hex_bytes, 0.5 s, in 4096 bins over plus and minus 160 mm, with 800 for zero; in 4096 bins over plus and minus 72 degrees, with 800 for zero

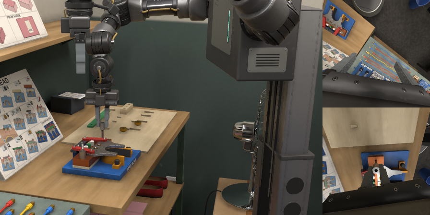R -193 549 1669, 0 100 0, 100 0 -7, 18. L -194 244 1210, 0 100 0, 16 0 -99, 110. Base. Camera 665, 1 28 96, 100 -3 0

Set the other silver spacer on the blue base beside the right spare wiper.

807804932800800800FFF800800800800800800000800800800
